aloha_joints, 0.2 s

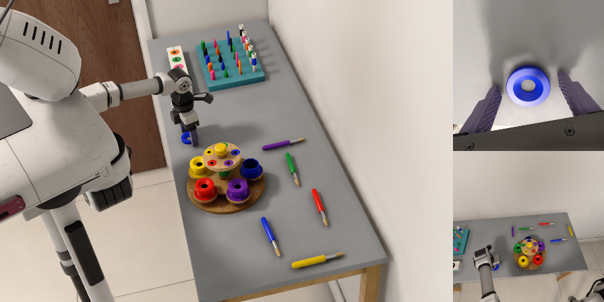R joints -87 88 104 88 92 76 5, 645 381 15, 1 0 -100, -12 -99 0, 77. Torso joints 628. Base. Camera -9 -1046 1334, 36 65 -67, 83 -55 -10
[-1.518, 1.529, 1.812, 1.541, 1.604, 1.322, 0.089, 0.70, 0.628, 0.000, 0.000, 0.000]

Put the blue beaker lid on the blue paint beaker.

[-1.519, 1.530, 1.812, 1.543, 1.604, 1.322, 0.088, 0.42, 0.628, 0.000, 0.000, 0.000]
